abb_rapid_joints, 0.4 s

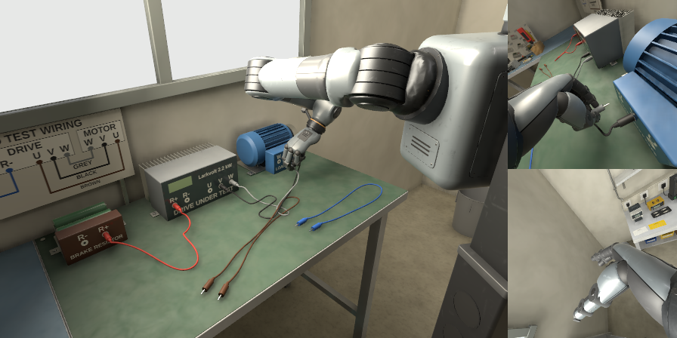R joints 6 86 51 122 -100 92 -56, 451 -306 566, 76 52 -39, 42 -85 -32, 96, tips 17 -13 122, 29 106 123, 6 107 125, -18 107 121. L joints 69 53 -86 83 -111 102 -6, 518 265 56, 19 11 -98, 55 -84 1, 6, tips 17 -36 123, 25 -60 125, 6 -58 124, -14 -43 56. Torso joints 675. Base. Camera -474 518 566, 88 -11 -46, -14 -99 -3
T_ROB_R: MoveAbsJ [5.7,86.2,51.1,121.7,-99.6,91.8,-56.1], vmax, fine, tool0;
T_ROB_R: g_MoveTo 96.0;
T_ROB_R: Set_thumb [16.8,-12.7,121.9];
T_ROB_R: Set_index [29.1,106.0,123.5];
T_ROB_R: Set_middle [5.6,107.0,124.6];
T_ROB_R: Set_ring [-18.0,106.8,121.1];
T_ROB_L: MoveAbsJ [69.4,53.1,-85.8,83.1,-110.9,101.6,-6.5], vmax, fine, tool0;
T_ROB_L: g_MoveTo 6.0;
T_ROB_L: Set_thumb [17.2,-36.4,122.6];
T_ROB_L: Set_index [24.7,-60.0,124.5];
T_ROB_L: Set_middle [5.6,-57.9,123.5];
T_ROB_L: Set_ring [-13.6,-42.8,56.1];
Set_torso [675.4];
Set_base [0.0,0.0,0.0];

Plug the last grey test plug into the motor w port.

T_ROB_L: MoveAbsJ [69.3,51.8,-84.7,75.2,-107.8,101.4,-14.8], vmax, fine, tool0;
T_ROB_L: g_MoveTo 0.0;
T_ROB_L: Set_thumb [18.0,-44.0,120.1];
T_ROB_L: Set_index [24.7,-55.9,123.2];
T_ROB_L: Set_middle [5.6,-54.2,121.8];
T_ROB_L: Set_ring [-13.4,-42.4,56.3];
Set_base [0.1,0.0,0.0];
